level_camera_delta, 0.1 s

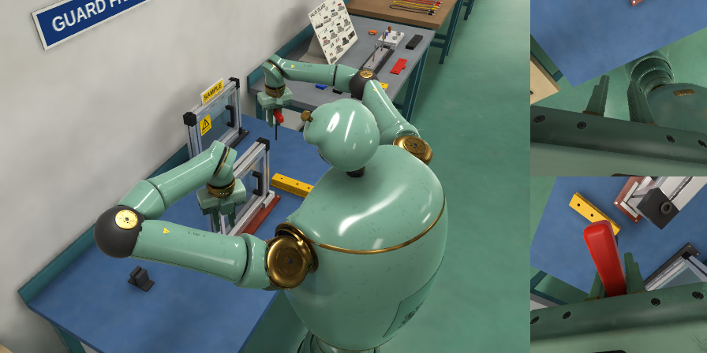R 26 880 1302, -1 100 0, -93 0 -37, 17. L -110 832 770, 0 100 0, 93 0 38, 28. Base. Camera 1201, 0 66 75, 100 1 0

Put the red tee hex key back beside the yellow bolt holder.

R507550519501476501483 L500500500 B500500500
